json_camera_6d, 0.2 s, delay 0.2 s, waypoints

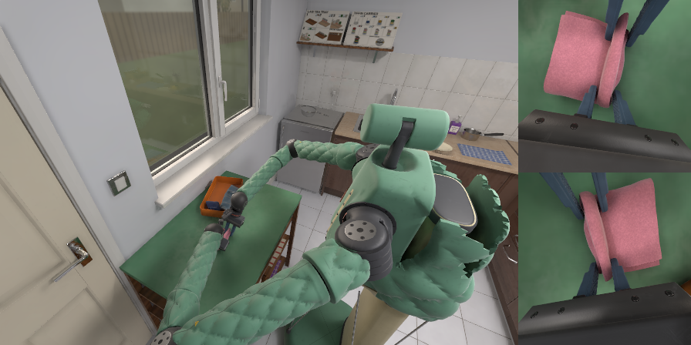R -165 328 1260, -30 89 35, -89 -40 23, 24. L -207 380 1184, -4 54 84, 91 37 -19, 30. Base. Camera 1824, 2 -81 -58
{"right": {"position": [-0.165, 0.328, 1.260], "rotation": [-0.347, 0.241, -0.906, -0.888, -0.396, 0.235], "gripper": 0.024}, "left": {"position": [-0.207, 0.380, 1.184], "rotation": [0.418, -0.751, 0.511, 0.907, 0.373, -0.194], "gripper": 0.030}, "base": [0.000, 0.000, 0.000]}

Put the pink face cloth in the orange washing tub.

{"right": {"position": [-0.169, 0.330, 1.263], "rotation": [-0.351, 0.245, -0.904, -0.889, -0.390, 0.239], "gripper": 0.012}, "left": {"position": [-0.211, 0.380, 1.186], "rotation": [0.418, -0.753, 0.508, 0.908, 0.367, -0.202], "gripper": 0.014}, "base": [0.000, 0.000, 0.000]}
